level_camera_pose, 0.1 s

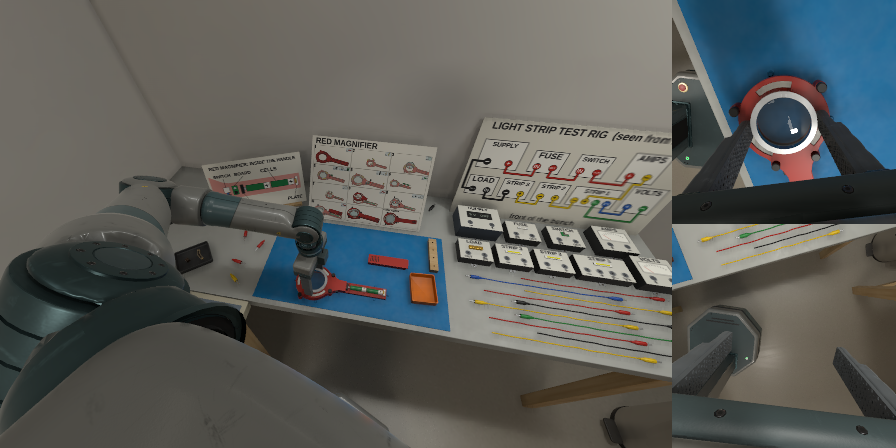R 573 326 20, 0 100 0, 84 0 -55, 128. L -68 725 388, 0 100 0, 31 0 95, 82. Base. Head 33 50. Camera 756, 0 77 64, 100 0 0
R643581255500600500584500445128 L483681347500600500531500595082 B500500500 E500500

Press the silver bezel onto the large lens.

L483683347500600500531500595073 E499500
